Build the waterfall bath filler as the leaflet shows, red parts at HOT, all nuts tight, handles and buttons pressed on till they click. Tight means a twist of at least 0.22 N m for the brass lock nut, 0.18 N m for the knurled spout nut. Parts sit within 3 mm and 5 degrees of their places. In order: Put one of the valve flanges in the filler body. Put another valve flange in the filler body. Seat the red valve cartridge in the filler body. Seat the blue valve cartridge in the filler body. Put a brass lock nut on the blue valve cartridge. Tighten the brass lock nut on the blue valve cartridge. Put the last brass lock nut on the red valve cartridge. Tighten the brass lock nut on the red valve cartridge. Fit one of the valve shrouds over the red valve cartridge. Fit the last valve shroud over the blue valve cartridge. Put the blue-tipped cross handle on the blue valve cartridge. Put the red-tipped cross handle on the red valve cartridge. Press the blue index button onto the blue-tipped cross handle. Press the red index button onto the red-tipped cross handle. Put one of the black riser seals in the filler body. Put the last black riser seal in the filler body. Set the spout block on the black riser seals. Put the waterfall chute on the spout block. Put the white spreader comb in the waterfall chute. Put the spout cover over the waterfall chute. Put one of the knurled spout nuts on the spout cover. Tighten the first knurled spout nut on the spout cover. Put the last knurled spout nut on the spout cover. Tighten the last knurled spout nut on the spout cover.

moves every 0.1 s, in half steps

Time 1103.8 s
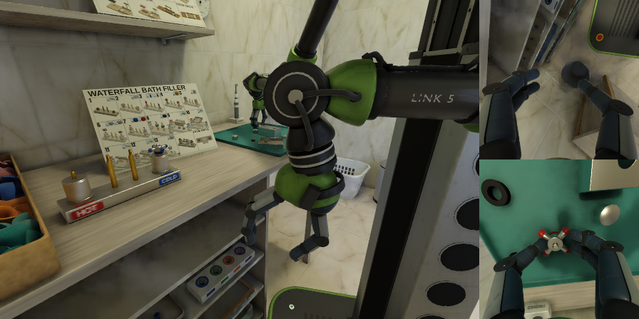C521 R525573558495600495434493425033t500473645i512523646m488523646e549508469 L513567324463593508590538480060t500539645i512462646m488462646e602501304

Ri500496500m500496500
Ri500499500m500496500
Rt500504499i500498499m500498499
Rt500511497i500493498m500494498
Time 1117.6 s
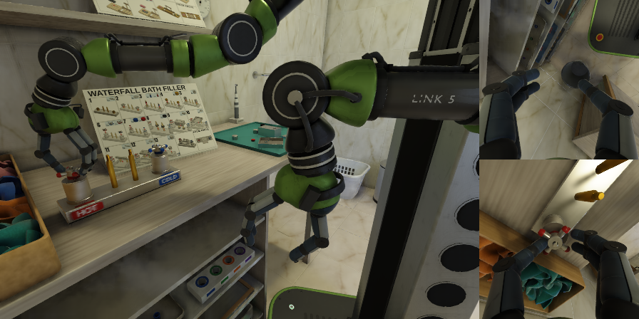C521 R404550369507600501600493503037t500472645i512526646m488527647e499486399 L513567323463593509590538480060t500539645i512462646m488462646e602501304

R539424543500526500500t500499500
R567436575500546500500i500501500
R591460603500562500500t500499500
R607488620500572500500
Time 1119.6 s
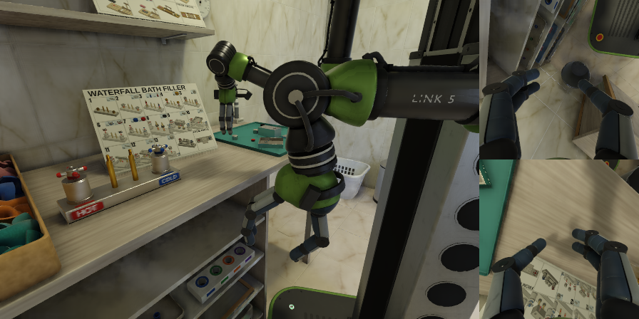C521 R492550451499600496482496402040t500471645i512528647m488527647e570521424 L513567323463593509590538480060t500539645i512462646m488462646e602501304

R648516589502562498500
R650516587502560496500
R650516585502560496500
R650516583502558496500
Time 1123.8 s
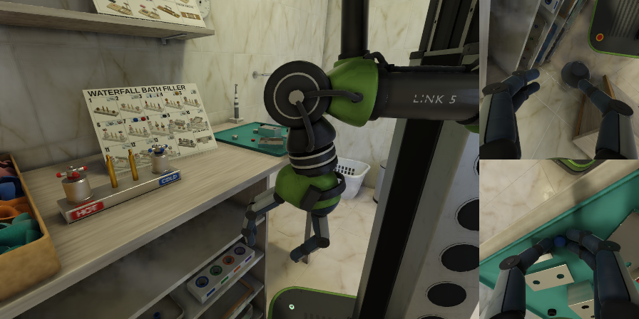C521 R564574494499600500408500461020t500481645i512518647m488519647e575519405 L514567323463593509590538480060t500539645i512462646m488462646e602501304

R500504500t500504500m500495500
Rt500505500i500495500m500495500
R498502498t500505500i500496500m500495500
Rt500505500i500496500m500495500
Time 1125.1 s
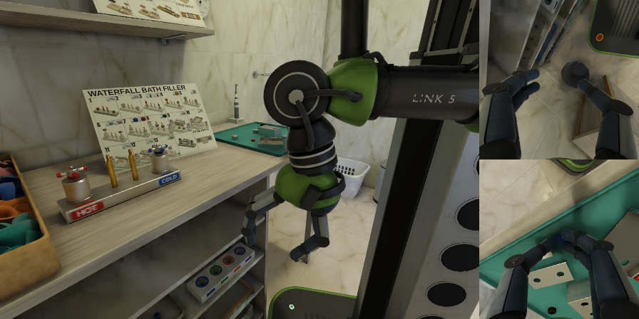C521 R564573494499600500408499461008t500487645i512512646m488512647e575519405 L514567323463593508590538480060t500539645i512462646m488462646e602501304

R479468490500494500500
R451464482500488500500
R420462472500480500500
R391462462500472500500
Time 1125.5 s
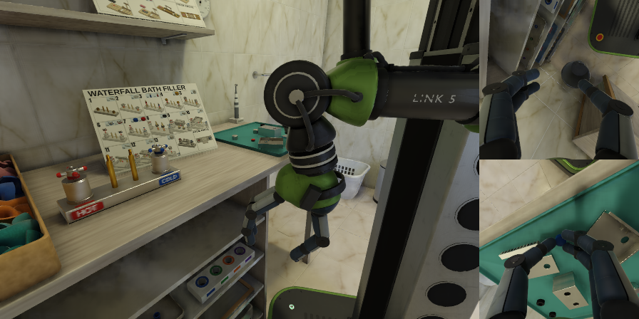C521 R556567491499600500411500454008t500487645i512512646m488512647e577519405 L514567323463593508590538480060t500539645i512462646m488462646e602501304

R367464454500464500500
R352466447500460502500
R344470442498458502500
R342472438498456502500
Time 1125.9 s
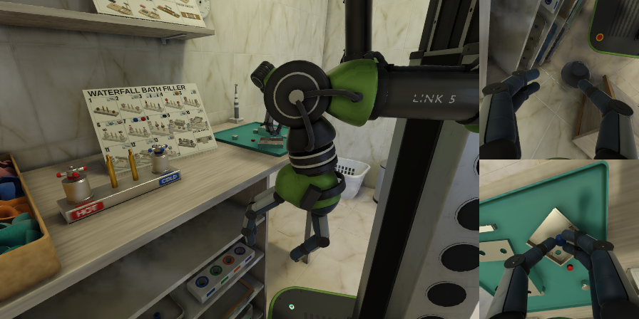C521 R533562483500600501423500436008t500487645i512512646m488512647e581520411 L514567323463593508590538480060t500539645i512462646m488462646e602501304

R342472436498456502500
R345470432500454504500
R345470430502450506500
R347468426502448506500
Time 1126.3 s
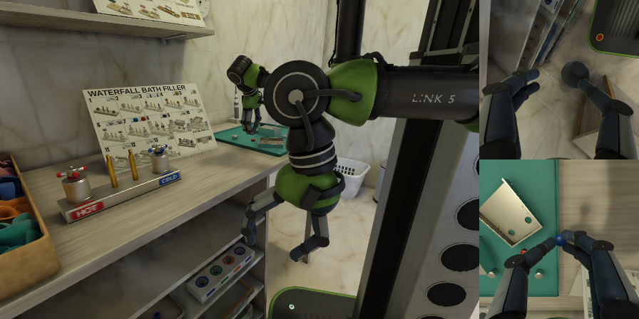C521 R508557472499600501442500419008t500487645i512512646m488512647e576521420 L513567323463593508590538480060t500539645i512462646m488462646e602501304

R350468421502448506500
R352468417500448504500
R354468411498448502500
R359466407498450500500
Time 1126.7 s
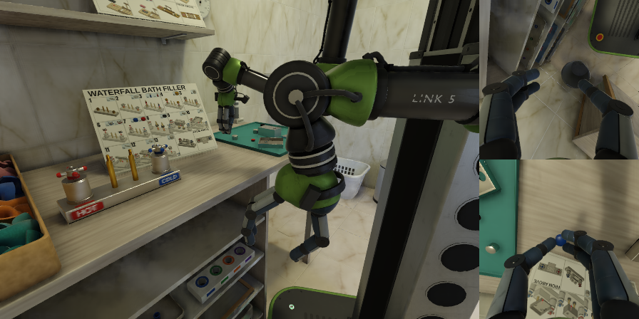C521 R485552458497600501467500405008t500487645i512512646m488512647e564521425 L513567323463593508590538480060t500539645i512462646m488462646e602501304

R363464400498450498500
R368464394498450498500
R372462388496448498500
R378462383496446498500
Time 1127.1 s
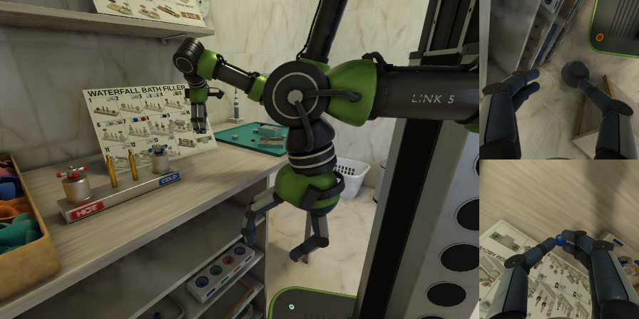C521 R464547441499600500495500400008t500487645i512512646m488512647e547519424 L513567323463593508590538480060t500539645i512462646m488462646e602501304

R385460379498444500500
R393462376498442500500
R399466376500444502500
R412476387498448502500
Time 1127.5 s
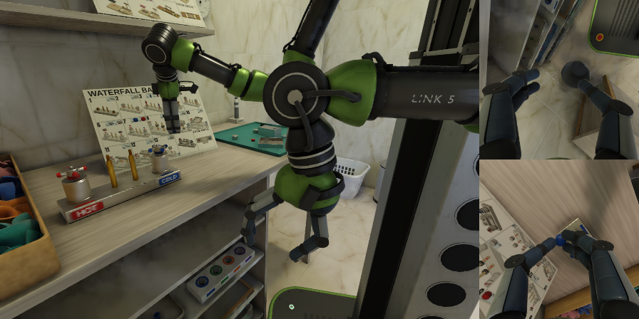C521 R447541421500600500526499403008t500487645i512512646m488512647e533514419 L513567323463593508590538480060t500539645i512462646m488462646e602501304

R429492402498456502500
R449508430498468502500
R473520460
R489522483
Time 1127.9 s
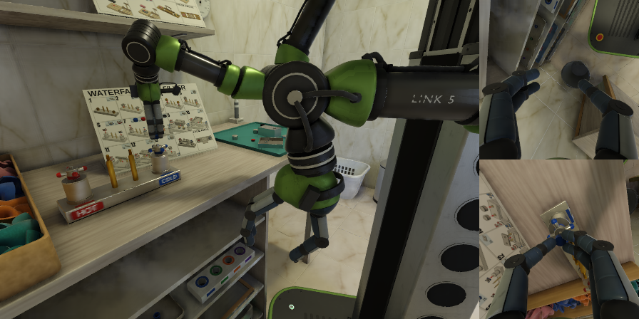C521 R439542409500600499542499409008t500487645i512512646m488512647e527511414 L513567323463593509591537480060t500539645i512462646m488462646e602501304

R498518496
hold
R502504500
hold
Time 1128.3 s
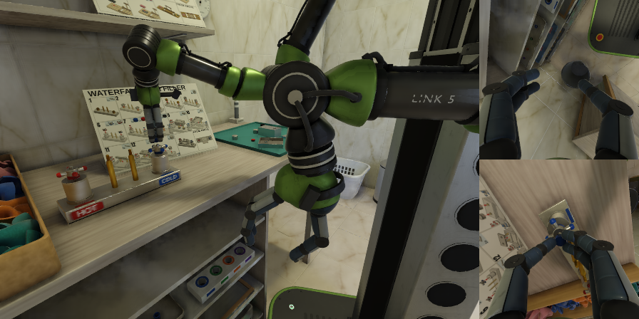C521 R439544409500600499542499409008t500487645i512512646m488512647e527511414 L513567323463593509590538480060t500539645i512462646m488462646e602501304

R502500500
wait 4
R504498502
hold
hold
R504498500
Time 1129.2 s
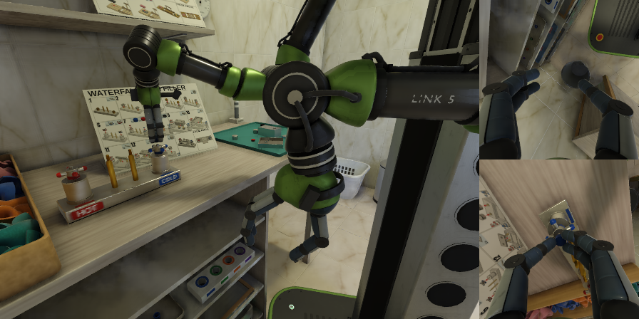C521 R439544409500600499542499409008t500487645i512512646m488512647e527511414 L513567323463593509590538480060t500539645i512462646m488462646e602501304

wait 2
R504500500502498500500
R504502502
R504506502
R504510502
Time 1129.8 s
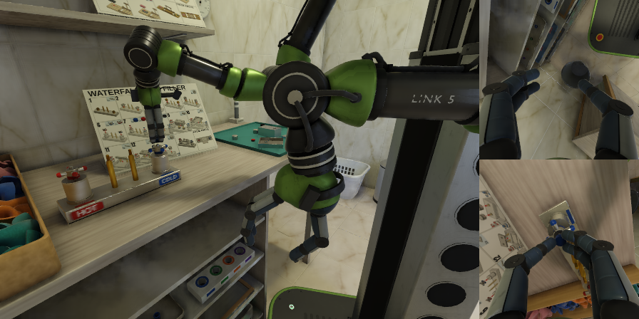C521 R439545409500600499543500410008t500487645i512512646m488512647e528512414 L513567323463593509590538480060t500539645i512462646m488462646e602501304

R504512500
R502514500
R502514500
R502514500
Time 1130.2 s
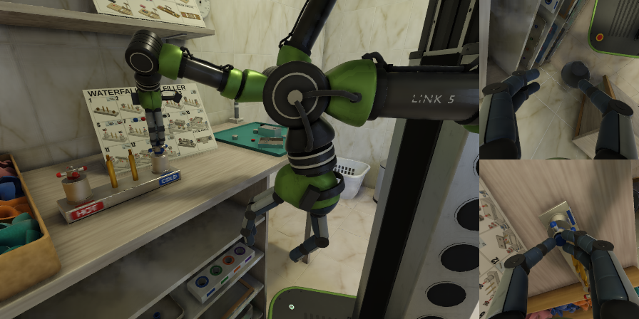C521 R439547410500600500543500410008t500487645i512512646m488512647e528512414 L513567323463593509590538480060t500539645i512462646m488462646e602501304

R504514500
R504512500
R504512500
R502500500500500500500
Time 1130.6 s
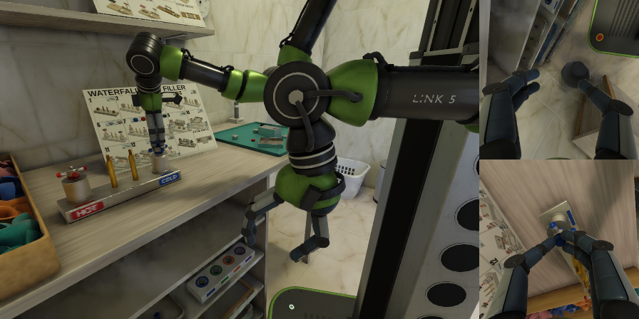C521 R439548409499600499543500410008t500486645i512511646m488511646e528512414 L513567323463593509590538480060t500539645i512462646m488462646e602501304

hold
hold
hold
hold
hold
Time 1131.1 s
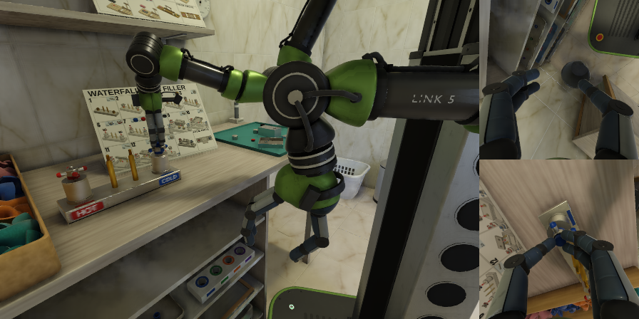C521 R439548409499600499543500410009t500486645i512512646m488512646e528512414 L513567323463593509590538480060t500539645i512462646m488462646e602501304

Rt500505498i500497499m500495498
R504500500t500502499i500499499m500498499
Rt500499500i500501500m500501500
Rt500498500i500502500m500502500
Rt500497500i500503500m500503500
Rt500496500i500504500m500505500
Rt500494500i500506500m500508500
Ri500506500m500506500
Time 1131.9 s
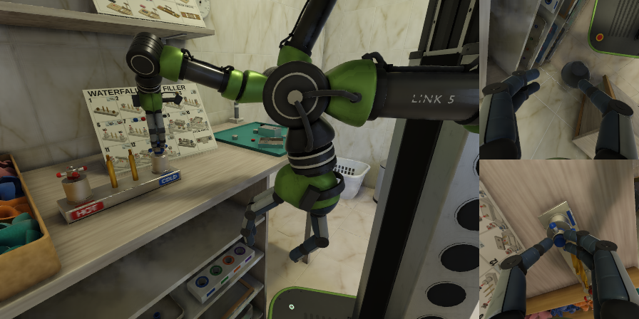C521 R439548409500600499543500410019t500481646i512516646m488517647e529512414 L513567323463593509590538480060t500539645i512462646m488462646e602501304

Ri500504501
Rt500499500
hold
R502496502
R502494502
R504478504
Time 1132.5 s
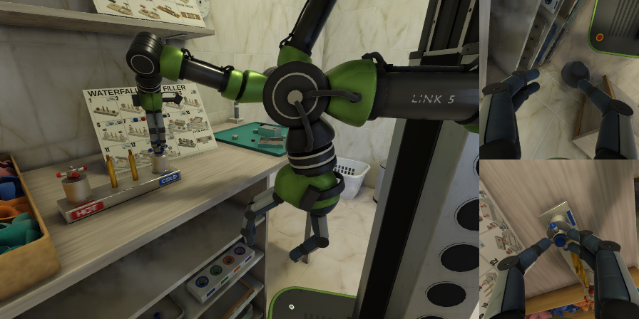C521 R439548410500600499543500410025t500478646i512520647m488521647e529512414 L513567323463593509590538480060t500539645i512462646m488462646e602501304

R509460509500502500500
R530456534500512500500
R557468566500522498500
R583488596500532498500
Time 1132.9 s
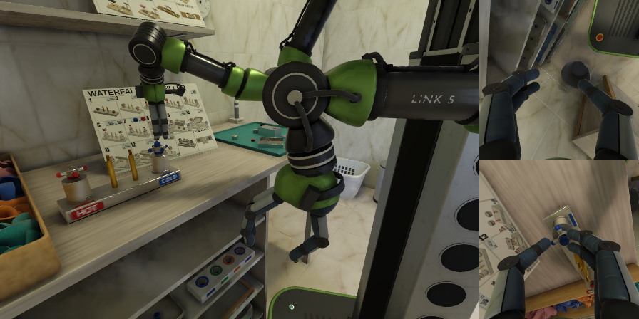C521 R443542414499600499538500408025t500478646i512520647m488521647e530513416 L513567323464593509591537480060t500539645i512462646m488462646e602501304

R598504614500538498500
R603514622500542500500
R605520624500542500500
R605522624502542500500
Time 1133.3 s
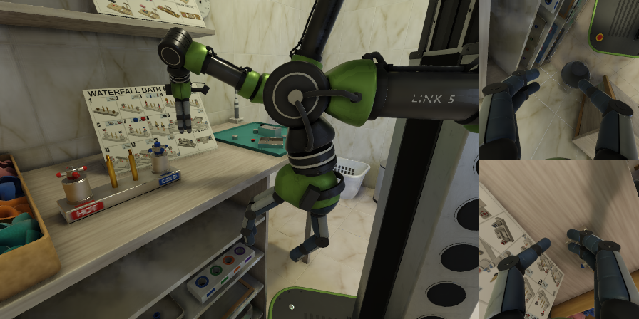C521 R458543433499600499518499402025t500478646i512520647m488521647e542518422 L513567323463593509590538480060t500539645i512462646m488462646e602501304

R605524624502542498500
R605524624502542498500
R605524624500542498500
R605524624500542498500
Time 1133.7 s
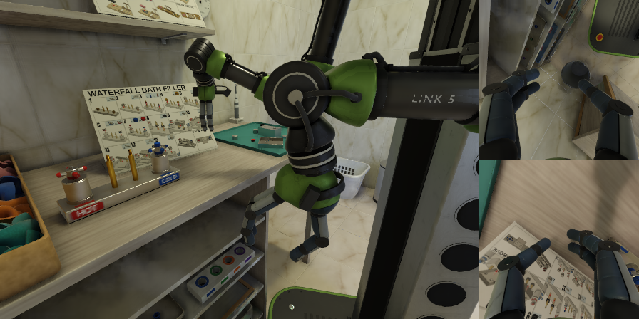C521 R474547454500600499494499400025t500478646i512520647m488521647e554520426 L513567323463593509590538480060t500539645i512462646m488462646e602501304

R605524622500542500500
R603524622502542500500
R603524624502542500500
R603524624502542498500
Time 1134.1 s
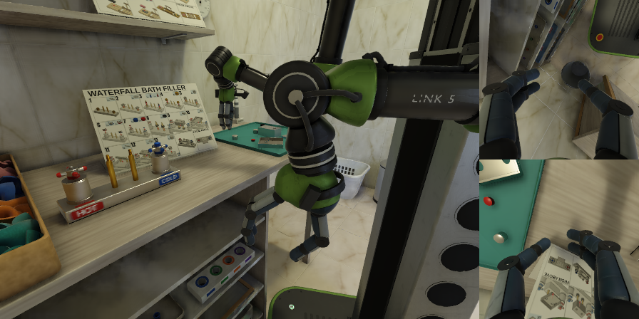C521 R490551474499600499471498404025t500478646i512520647m488521647e562521427 L513567323463593509590538480060t500539645i512462646m488462646e602501304

R603524624502542498500
R601528620502540498500
R598530616502538498500
R583536598502534498500
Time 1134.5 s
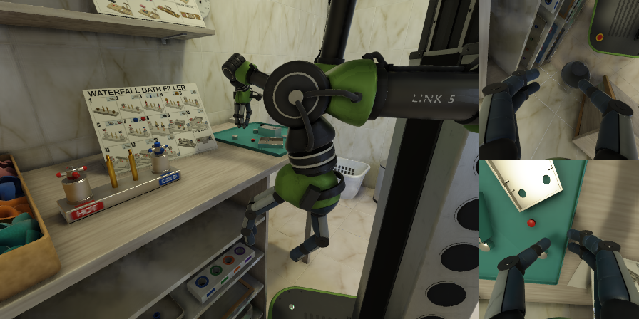C521 R506556494499600499450498413025t500478646i512520647m488521647e563521428 L513567323463593509590538480060t500539645i512462646m488462646e602501304

R566540579502528498500
R544540551
R524536528
R509526511
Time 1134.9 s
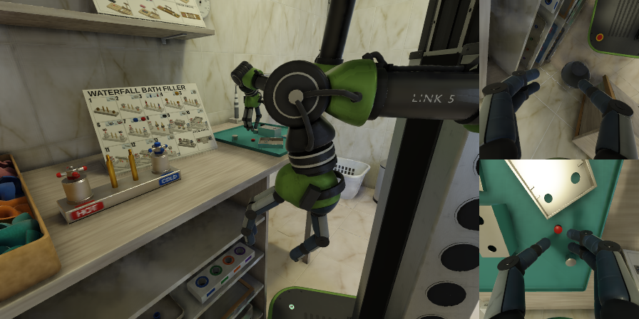C521 R514562504500600499440499420025t500478646i512520647m488521647e563521430 L513567323463593508590538480060t500539645i512462646m488462646e602501304

R502516502
R500508500
hold
hold
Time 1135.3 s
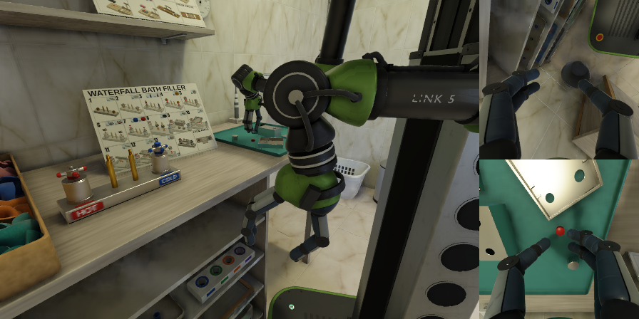C521 R514564505500600500440500420025t500478646i512520647m488521647e563521430 L513567323463593508590538480060t500539645i512462646m488462646e602501304

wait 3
R500500498
hold
hold
R500510498
R500520498500502502500
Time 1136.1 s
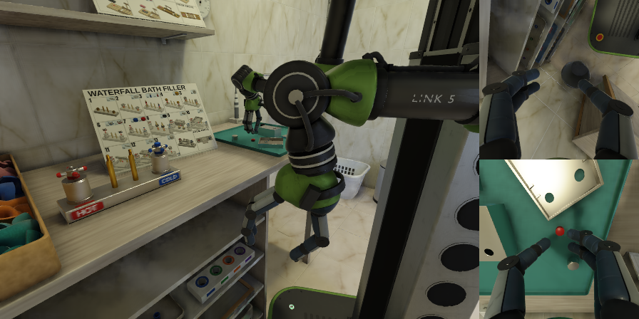C521 R514565504500600500440500420025t500478646i512520647m488521647e563521429 L513567323463593508590538480060t500539645i512462646m488462646e602501304

R500536498
R500546498
R500548498
R500542498
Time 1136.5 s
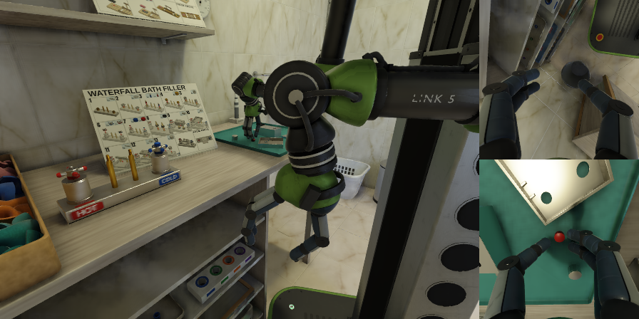C521 R514572504499600499439499420025t500478646i512520647m488521647e564521429 L513567323463593508590538480060t500539645i512462646m488462646e602501304

R502530498500500500500
R502518500
hold
hold
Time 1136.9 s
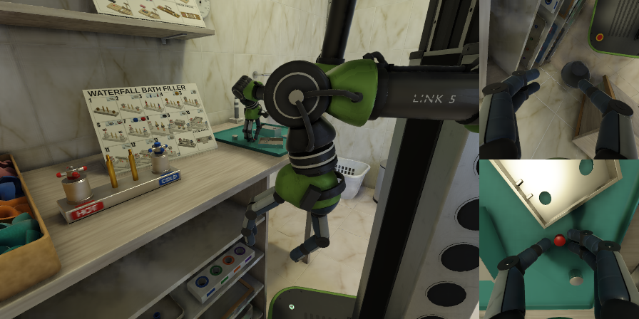C521 R514574504499600500440499420025t500479645i512520647m488521647e564521429 L514567323463593509590538480060t500539645i512462646m488462646e602501304

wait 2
Rt500504500i500495500m500495500
hold
R502504500t500504500i500495500m500495500
Rt500504500i500495500m500495500
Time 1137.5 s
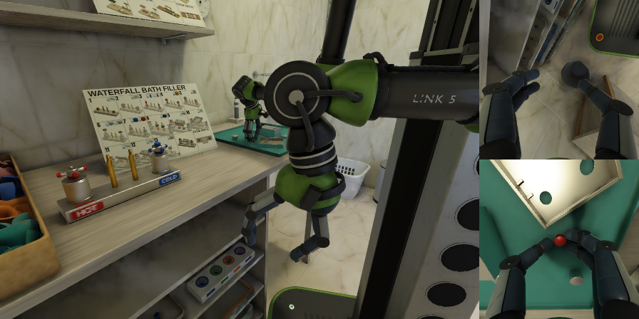C521 R514574505499600500439499420018t500481645i512517647m488516647e564521429 L514567323463593509590538480060t500539645i512462646m488462646e602501304

Rt500504500i500495500m500495500
Rt500504500i500495500m500495500
R502502498t500504500i500495500m500495500
Rt500499500i500495500m500495500
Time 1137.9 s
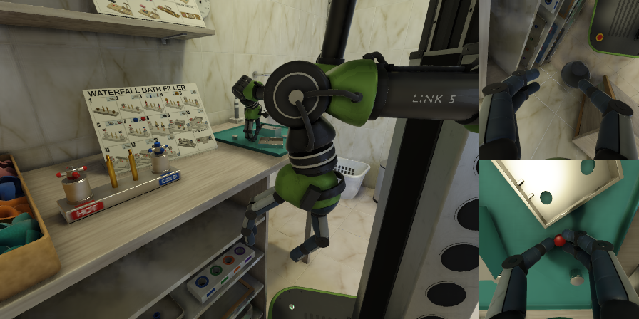C521 R514574505499600500440499420011t500484645i512512647m488512647e564521429 L514567323463593509590538480060t500539645i512462646m488462646e602501304

Rt500501499i500499499m500499499
Rt500505498i500497498m500497498
R502498500t500508497i500497498m500496498
R502490498t500507498
R500484498
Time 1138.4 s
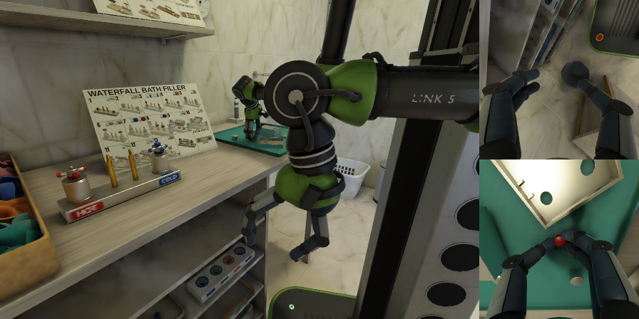C521 R514574505499600499440499420008t500485645i512511646m488511646e564521429 L513567323463593508590538480060t500539645i512462646m488462646e602501304

R498478496i500496498
R491470487500496500500
R480462474500490500500
R458456451500480500500
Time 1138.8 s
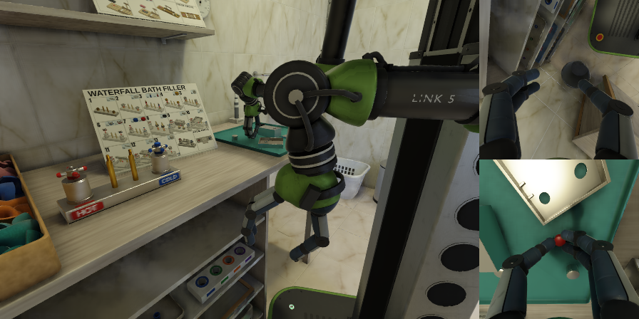C521 R513570503499600499441499419008t500486645i512511646m488511647e564521429 L513567323463593508590538480060t500539645i512462646m488462646e602501304

R437454427500470500500
R417454404500460500500
R404456387500454500500
R397458378498452500500
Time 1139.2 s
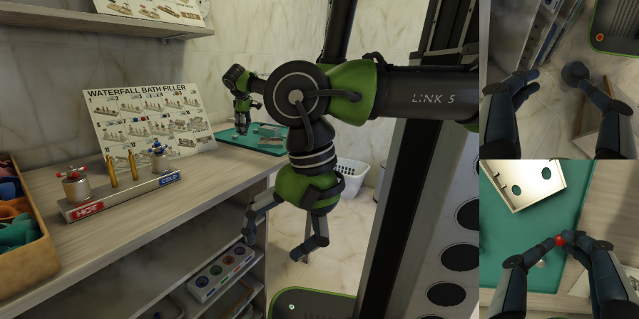C521 R502563490500600500458500409008t500486645i512511646m488511647e565521426 L513567323463593508590538480060t500539645i512462646m488462646e602501304

R393462374498450500500
R391462374498450502500
R391462372498448502500
R391462372498448502500
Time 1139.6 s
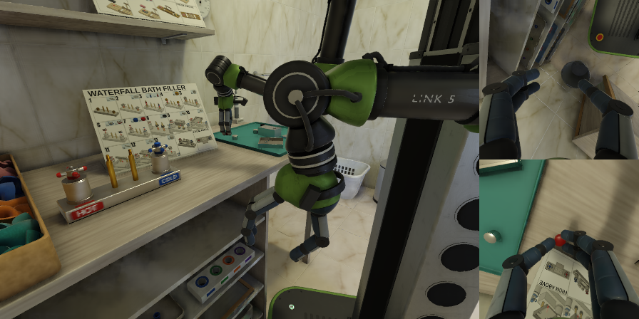C521 R485557469500600500484500401008t500486645i512511646m488511647e562521426 L513567323463593508590538480060t500539645i512462646m488462646e602501304

R393462372498448500500
R391462372498448500500
R391462372498448502500
R391460372498448502500
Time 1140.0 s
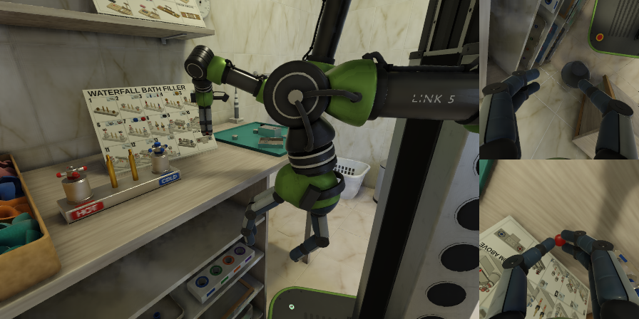C521 R468551448501600500513500401008t500486645i512511646m488511647e552520425 L513567323463593508590538480060t500539645i512462646m488462646e602501304

R391460372498448502500
R393460372498448502500
R393460374498450502500
R393460374498450502500
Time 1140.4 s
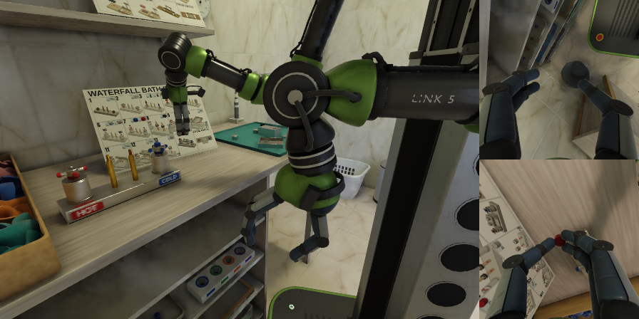C521 R453545430500600500537499407008t500486645i512511646m488511647e539517421 L513567323463593508590538480060t500539645i512462646m488462646e602501304

R393460374498450502500
R393460372498448500500
R393460374500448500500
R393460374500448502500
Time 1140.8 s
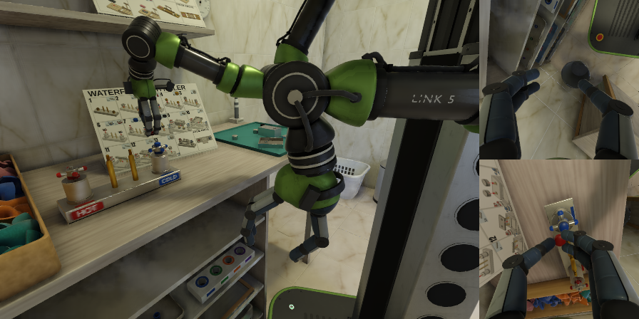C521 R434539407501600499564499423008t500486645i512511646m488511647e524510413 L513567323463593508590538480060t500539645i512462646m488462646e602501304

R393460374500450502500
R393464374498450502500
R395468374498450502500
R399488380498450502500
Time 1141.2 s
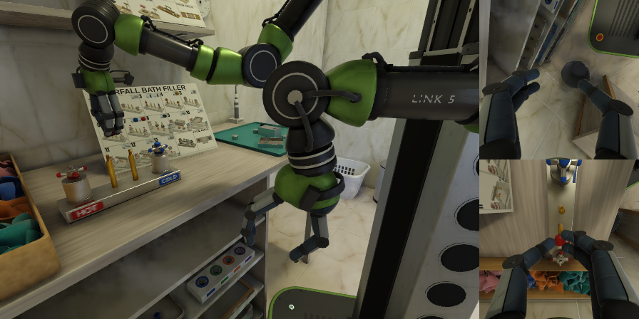C521 R416533386502600500583499444008t500486645i512511646m488511647e510498404 L513567323463593508590538480060t500539645i512462646m488462646e602501304

R406510389498454502500i500497500m500495498
R428538414498464502500
R452558444498476504500
R476558472
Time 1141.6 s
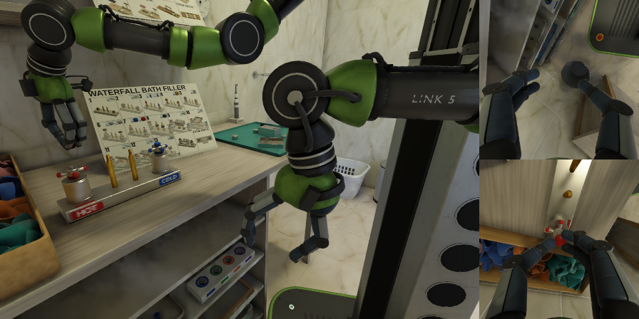C521 R404537370502600500593498464008t500486645i512512647m488511646e499485396 L513567323463593509590538480060t500539645i512462646m488462646e602501304

R491548491
R498532500i500496498
R502518502t500503499
Ri500497499m500496498
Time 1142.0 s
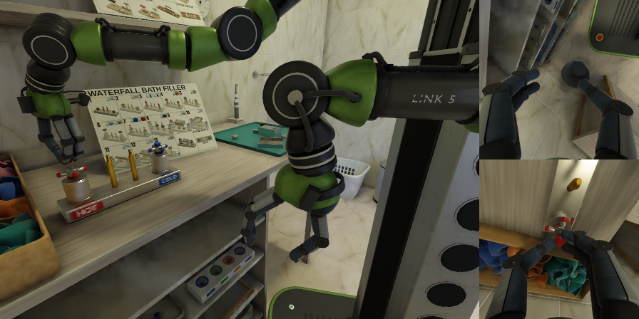C521 R402544369501600499594499466008t500486645i512511646m488511646e499484396 L513567323463593509590538480060t500539645i512462646m488462646e602501304

Ri500498499
Rm500497499
hold
hold
